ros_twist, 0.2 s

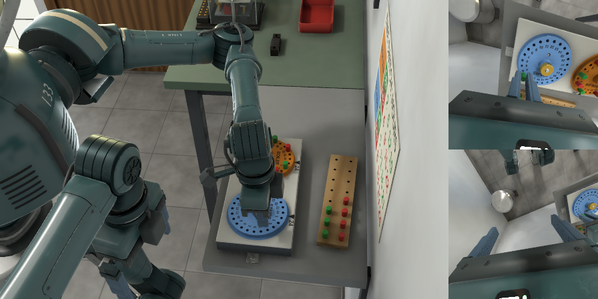R 344 -92 247, 0 0 -100, 0 100 0, 110. L 443 142 84, 6 1 -100, -19 98 0, 11. Base. Camera 653 -405 885, -31 62 -72, 93 36 -9

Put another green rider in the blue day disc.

right_twist: {linear: {x: 0.000, y: 0.000, z: 0.000}, angular: {x: 0.00, y: 0.00, z: 0.00}}
right_gripper: {position: 0.110}
left_twist: {linear: {x: -0.018, y: -0.026, z: -0.037}, angular: {x: 0.00, y: 0.00, z: 0.00}}
left_gripper: {position: 0.007}
cmd_vel: {linear: {x: 0.000, y: 0.000}, angular: {z: 0.00}}
